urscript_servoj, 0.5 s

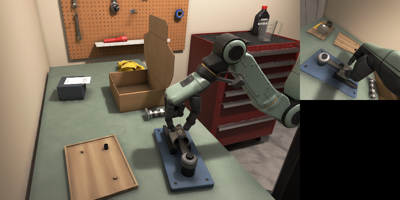R joints 3 6 130 -2 -99 2, 549 -12 106, 1 0 -100, 99 -10 1, 11, tips 19 34 148, 21 76 150, 8 52 81, -13 49 73. Torso joints 652. Base. Camera 778 496 490, -23 -85 -47, -97 25 1
servoj([0.0530, 0.1012, 2.2755, -0.0326, -1.7230, 0.0340])
rq_move(230)
set_thumb([0.019, 0.034, 0.148])
set_index([0.021, 0.076, 0.150])
set_middle([0.008, 0.052, 0.081])
set_ring([-0.013, 0.049, 0.073])
set_torso([0.652])
set_base([0.000, 0.000, 0.0000])

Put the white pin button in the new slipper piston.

servoj([0.0682, 0.0584, 2.3430, -0.0182, -1.7559, 0.0271])
rq_move(231)
set_thumb([0.019, 0.035, 0.149])
set_index([0.020, 0.078, 0.150])
set_middle([0.008, 0.053, 0.087])
set_ring([-0.013, 0.048, 0.079])
set_base([0.000, 0.000, 0.0002])
